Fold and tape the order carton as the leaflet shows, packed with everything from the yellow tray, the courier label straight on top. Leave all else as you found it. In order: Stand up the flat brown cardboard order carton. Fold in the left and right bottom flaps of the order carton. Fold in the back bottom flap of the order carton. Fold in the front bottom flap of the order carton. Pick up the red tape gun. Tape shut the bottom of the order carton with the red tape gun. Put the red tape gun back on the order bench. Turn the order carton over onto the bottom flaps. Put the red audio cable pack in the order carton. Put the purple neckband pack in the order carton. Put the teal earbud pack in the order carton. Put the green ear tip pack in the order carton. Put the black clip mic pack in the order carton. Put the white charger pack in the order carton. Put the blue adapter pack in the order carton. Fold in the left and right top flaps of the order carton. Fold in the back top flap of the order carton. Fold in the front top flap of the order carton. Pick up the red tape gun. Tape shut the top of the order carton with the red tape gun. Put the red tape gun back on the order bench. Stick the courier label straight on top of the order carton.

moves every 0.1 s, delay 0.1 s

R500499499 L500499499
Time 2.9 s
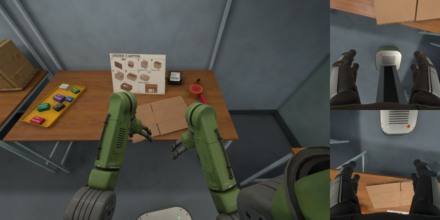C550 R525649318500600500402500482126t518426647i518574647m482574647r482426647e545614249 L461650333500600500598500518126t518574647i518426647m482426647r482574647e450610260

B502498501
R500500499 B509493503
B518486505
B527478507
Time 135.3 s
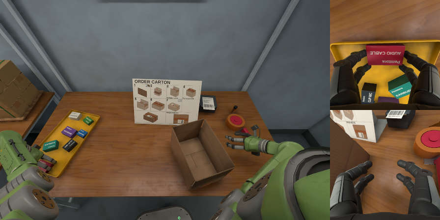C550 R589671344456568559589525538055t518464646i518536647m482536647r482464647e555634261 L334694320500600500405500531082t518551647i518453647m482458647r482543647e395617274

L500497499t500490500i500514499m500512499r500488499
L500489499i500513499r500488499
L501479499t500490500i500513499m500509499r500490499
L501467500t500490499i500513499m500506499
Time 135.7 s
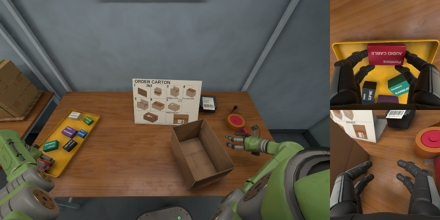C550 R589670343456568559589525538055t518464646i518536647m482536647r482464647e556634261 L334691319500600500405500531075t518548647i518457647m482468646r482532646e395618273

L501460500
L501472499t500491500m500501500
Lt500493500i500510499m500497500r500503500
L500498499t500495500i500508500m500495501r500505501
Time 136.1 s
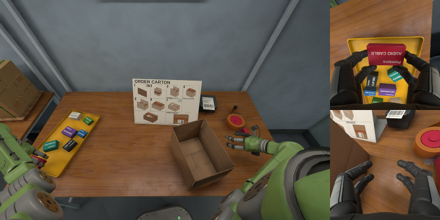C550 R589671344456568559589525538055t518464646i518536647m482536647r482464647e555634261 L334679320499600501405499531074t518547646i518457647m482472645r482528645e396619273

Lt500496500i500507500m500494501r500506501
Lt500495500
Lt500493500i500511499m500501500r500499500
L513496501501499500500t500491500i500514499m500506499r500494499
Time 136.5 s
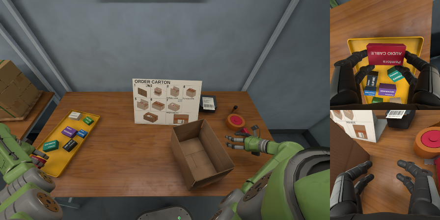C550 R589670344456568559589525538055t518464646i518536647m482536647r482464647e555634261 L334679319500600500405500531075t518547646i518456647m482467646r482533646e396618273

L535493505502497500500
L551491507504495500500
L556489508505495500500t500492500i500512499m500499500r500501500
L556486509505495499500t500494500i500509499m500496501r500503501
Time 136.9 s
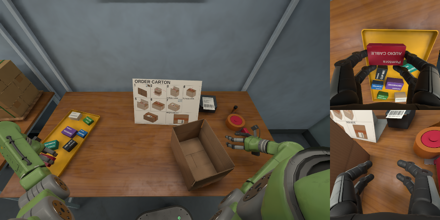C550 R589670343456568559589525538055t518464646i518536647m482536647r482464647e556634261 L349676322499600505403498526075t518547646i518457647m482472645r482528645e405626270

L553482509505495499500t500495500i500508499m500495501r500505501e528517491
L551480509505496498500t500496500i500507500m500495501r500505501e525513492
L552481510505496498500t500495500m500498500r500503500e524509493
L553482510505495497500t500493500i500511499m500502499r500498499e523506493
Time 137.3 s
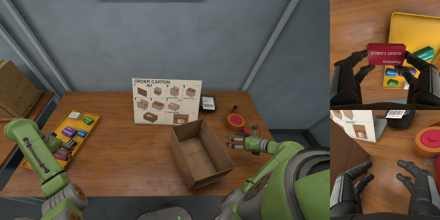C550 R589670344456568559589525538055t518464646i518536647m482536647r482464647e555634261 L371668326499599513402496519075t518548646i518456647m482467646r482533646e418634265

L554485509504495496500t500491500i500514499m500505499r500495499
L554487508504495496500i500515499m500505499r500495499
L554488508504495497500i500514499
L554487508504495496500t500492500i500512499m500501500r500499500
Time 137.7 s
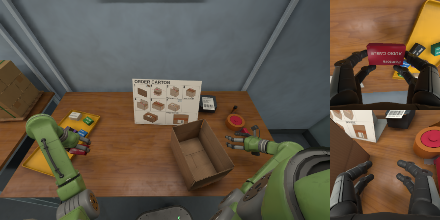C550 R589671344456568559589525538055t518464646i518536647m482536647r482464647e555634261 L394662330501598519401498511074t518547646i518457647m482471645r482529645e429637261

L554486508504495496500t500493500i500510499m500498501r500502501
L554487508504495496500t500495500i500508499m500496501r500504501
L554487508504495495500i500507500m500495501r500505501
L555488507503495495500t500496500
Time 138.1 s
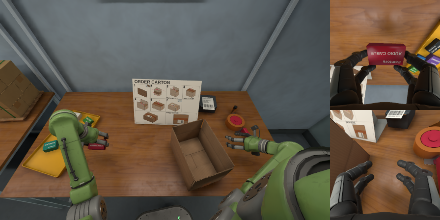C550 R589671344456568559589525538055t518464646i518536647m482536647r482464647e555634261 L421656335504597526400503502075t518547646i518456647m482468646r482531646e439637257

L555488507503496495500t500494500i500509500m500499500r500501500
L554488508504496495500t500492500i500514499m500504499r500496499
L553486508504496495500t500491500i500515499m500505499r500495499
L553485507503496495500r500495499
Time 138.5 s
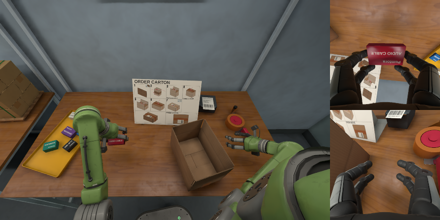C550 R589671344456568559589525538055t518464646i518536647m482536647r482464647e555634261 L441651338507595530400508497075t518547646i518457647m482469646r482531646e443636256

L553484507503496494500i500513499r500498500
L553482507503496494500t500493500i500511499m500499500r500501500
L552481507502496495500t500494500i500509499m500497501r500504501
L552482507501496495500t500495500i500507499m500495501r500505501
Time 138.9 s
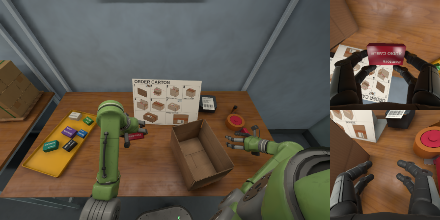C550 R589671344456568559589525538055t518464646i518536647m482536647r482464647e555634261 L464644341511593534402515491075t518547646i518457647m482471646r482529645e448633258

L552484506501496496500t500496500
Re500501500 L552485505501496497500t500495500i500509499m500499500r500501500e519484511
L553487504499496497500t500492500i500513499m500503499r500497499
L554490503498496498500t500491500i500514499m500505499r500495499
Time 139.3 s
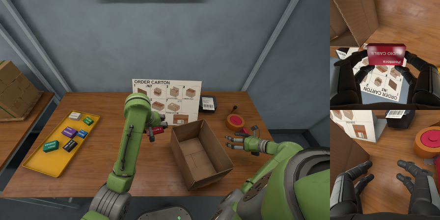C550 R589672344456568559589525538055t518464646i518536647m482536647r482464647e555635261 L487638344513593536403520484075t518548646i518456647m482467646r482532646e456628264

L554494502496497499500
L554497501495497500500i500513499r500498500
L554499499494497501500t500493500i500511499m500499500r500501500
L553506497493497501500t500494500i500509500m500496501r500504501
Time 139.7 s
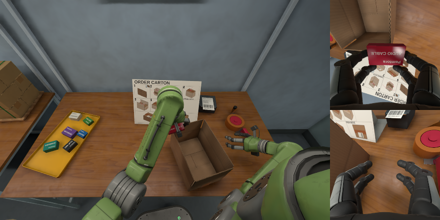C550 R589672344456568559589525538055t518464646i518536647m482536647r482464647e555635261 L511637345511595530404518478075t518547647i518457647m482472645r482528645e468620271

L550516496493497502500t500495500i500507500m500495501r500505501
L541529493493498502500t500496500m500496501r500505501e524497508
Re501500501 L527541491494499502500t500494500i500510499m500499500r500501500e515509503
L514550489494499502500t500492500i500513499m500504499r500496499
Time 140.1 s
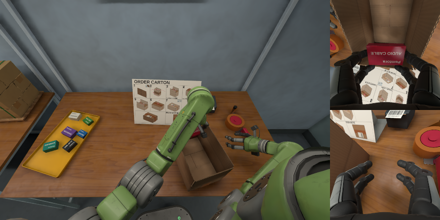C550 R588671344456568559589525538055t518464646i518536647m482536647r482464647e554634261 L531645343506598520405511472075t518547646i518456647m482467647r482533646e480612276

L506552487494499501500t500491500i500514499m500505499r500494499
L503554485494499501500
L504554484494500501500i500513499r500498500
L504553484494500501500t500493500i500511499m500498500r500502500
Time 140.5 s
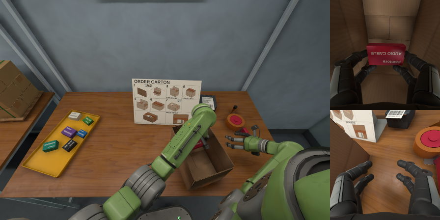C550 R588671344456568559589525538055t518464646i518536647m482536647r482464647e554634261 L535668337503599510405506470074t518547647i518457647m482471646r482528646e482618275

L503553484494499501500t500495500i500509499m500496500r500504500
L502547486495499501500t500496500i500507500m500495501r500506501
L501537489496500501500
L500522493t500493500i500511499m500502500r500499500
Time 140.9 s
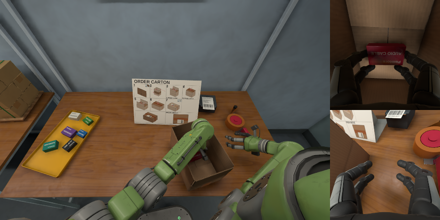C550 R588671344456568559589525538055t518464646i518536647m482536647r482464647e554634261 L536690331500600502405501468075t518548647i518456647m482468646r482532646e483622274

L499509496499500500500t500491500i500514499m500505499r500495499
Lm500505499r500494499
hold
Lt500492500i500512499m500501500r500499500
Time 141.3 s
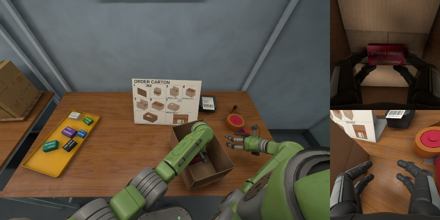C550 R588671344456568559589525538055t518464646i518536647m482536647r482464647e554634261 L537694330500600500405500468075t518547647i518457647m482472645r482528645e484622274

Lt500494500i500510499m500497500r500503500
Lt500495500i500508500m500495501r500505501
L498499499t500496500i500507500m500494501r500506501
Lt500495500i500508499m500498500r500503500
L498500498t500492500i500513499m500504499r500497499
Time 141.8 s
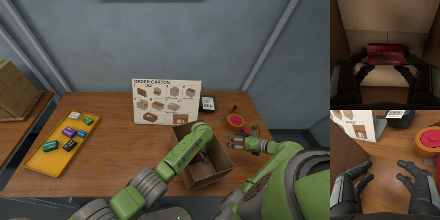C550 R588671344456568559589525538055t518464646i518536647m482536647r482464647e554634261 L536694330500600500405500468075t518547647i518456647m482467646r482533646e483623274

Lt500491500i500514499m500506499r500495499
L499499499m500504500
R501499499 Lt500493500i500511499m500501500
R511499501 L499500499t500498500i500503500m500498500r500501500
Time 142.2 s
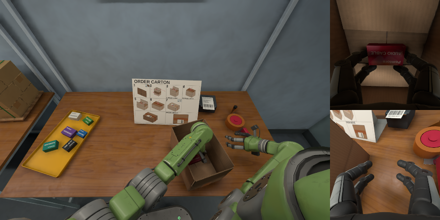C550 R588671344456568559589525538055t518464646i518536647m482536647r482464647e554634261 L536694330500600500405500468075t518547647i518457647m482472645r482529645e483623274

R522499503 Lt500501500i500499500m500497500r500503500
R528499504 L500495499t500502500i500499500m500497500r500504500
R526499504 L500487500t500502500i500498500m500497500r500504500
R516499502 L500469501502500499500t500502500i500498500m500496500r500504500
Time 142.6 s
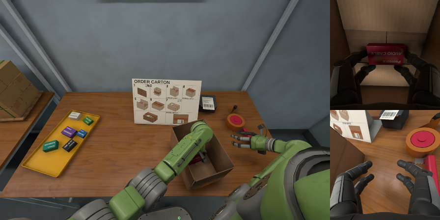C550 R598671345455567559589525538055t518464646i518536647m482536647r482464647e561633265 L536692330500600500405500469079t518549647i518455647m482469645r482531645e483623274

L498453502503500498500t500505500i500495500m500492501r500508501
L497445502504500497500t500508500i500491500m500482501r500517501
L497444503504499497500t500505500i500494500m500482501r500517501e498491499
L498445505505499497500t500501500i500498500e500491503
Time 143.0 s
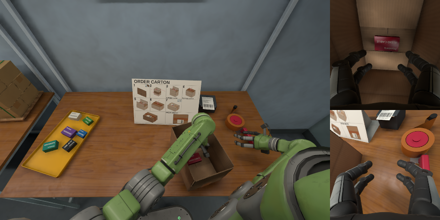C550 R601671346456568559589525538055t518464646i518536647m482536647r482464647e564632266 L536673331503600505405505469092t518556647i518448647m482456647r482544647e481621272

L499445507505499496500t500497500
L498446509506498495500t500496500r500502500
L496446511507497495500t500492500i500502500m500502500r500497500
L493447512509496494500t500493500i500504500m500504500r500495500
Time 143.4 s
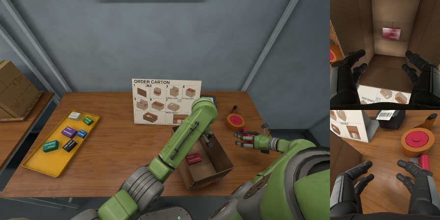C550 R601671346456568559589525538055t518464646i518536647m482536647r482464647e564632266 L535650335510598514407514467090t518553647i518447647m482448647r482552647e480617273

L488451513510495492500i500504500m500504500r500495500
L473466507508494492500i500504500m500505500r500495500
L458483500505493493500i500504500m500505500r500496500
L450501495503492495500t500499500i500505500
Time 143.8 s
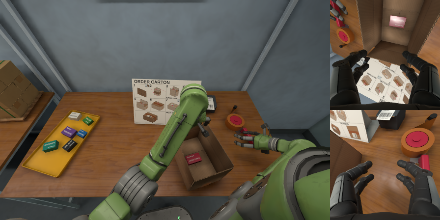C550 R601671346456568559589525538055t518464646i518536647m482536647r482464647e564632266 L527632340519594527412529462079t518547647i518452647m482453647r482546647e476614272

Re501499501 L448514493501492496500t500498500e469524480
L448520492500493496500t500501500i500501500r500499500
L449521491499493497500t500497500i500506500m500507500r500493500
L449520491498492498500t500499500i500501500m500501500r500499500
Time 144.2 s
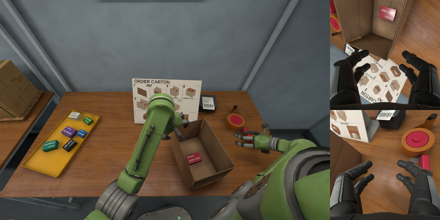C550 R601670346456568559589525538055t518464646i518536647m482536647r482464647e564631267 L506637338523592532419536454075t518547647i518455647m482456647r482544647e463622264

L449520490497492498500t500497500i500504500m500503500r500497500
L449519490497491499500t500499500i500498500m500497500r500503500
L449519490496491500500
Re500499500 L449519490495491500500e487508484
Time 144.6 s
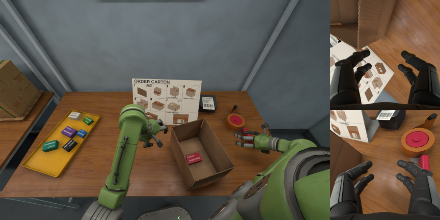C550 R601670346456568559589525538055t518464646i518536647m482536647r482464647e564631267 L484645334522593531427536442070t518544647i518458647m482458647r482542647e452628253

L450519490494491500500e489506485
L450519489494491501500e492504487
L450519488494491502500e493503488
L450520488494491502500e495503490
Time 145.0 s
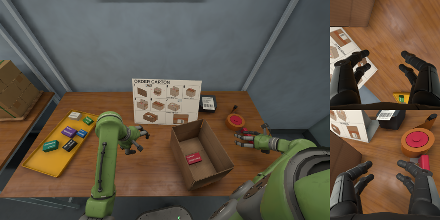C550 R601670346456568559589525538055t518464646i518536647m482536647r482464647e565631267 L462654330518595526435531431072t518544647i518456647m482456647r482543647e447630247

L451520487494491502500e495502492
L450519486494491503500e496503494
L450517485494491503500e496503496
L450516484494491502500e496502498
